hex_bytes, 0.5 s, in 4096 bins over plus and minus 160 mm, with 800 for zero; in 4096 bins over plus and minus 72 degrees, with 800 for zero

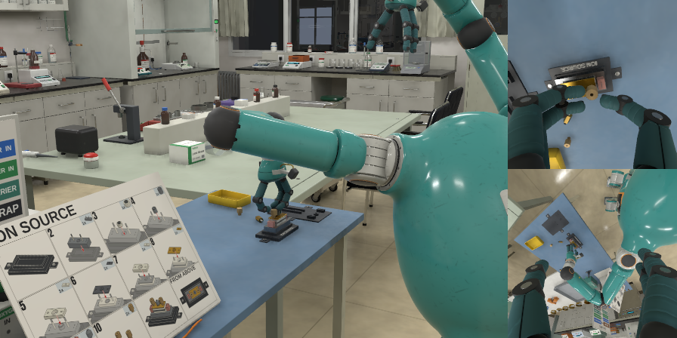R 342 60 1516, -23 97 -12, 48 1 -88, 126, tips 0 -75 146, 12 74 147, -12 74 147. L 44 499 1517, 0 100 0, -69 0 -72, 18, tips 0 18 129, 12 -17 131, -12 -17 130. Base. Camera 567, 0 24 97, 100 1 0

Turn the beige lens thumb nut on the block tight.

800800800800800800000800800800800800800800800800800800800800800800F258007AF7EF80085A7ED80084E7F7800800800
